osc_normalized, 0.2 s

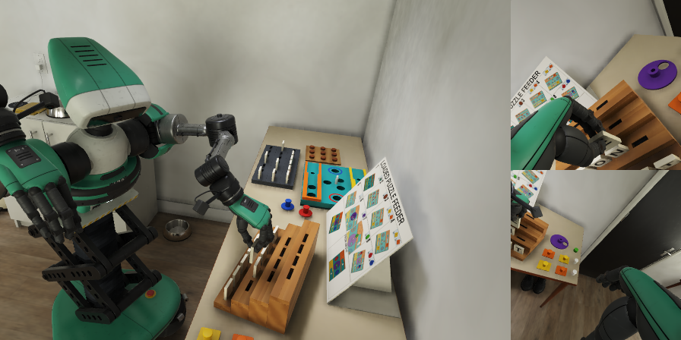R 438 -348 366, 0 0 -100, 100 0 0, 96, tips 15 -12 123, 21 106 124, 4 106 125, -13 107 122, -28 104 102. L 661 -7 168, 5 12 -99, -98 -20 -7, 3, tips 14 -37 124, 23 -54 125, 6 -56 125, -10 -42 56, -22 -42 51. Base. Camera 972 -601 755, -42 77 -48, 86 51 7

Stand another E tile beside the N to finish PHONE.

[0.000, 0.000, 0.000, 0.000, 0.000, 0.000, -1.00, 0.000, 0.000, 0.000, 0.000, 0.000, 0.000, 0.000, 0.000, 0.000, 0.000, 0.000, 0.000, 0.000, 0.000, 0.000, 0.043, -0.124, -0.176, -0.010, -0.009, -0.011, 0.99, 0.000, 0.000, 0.000, 0.000, 0.000, 0.000, 0.000, 0.000, 0.000, 0.000, 0.000, 0.000, 0.000, 0.000, 0.000, 0.000, 0.000, 0.000]
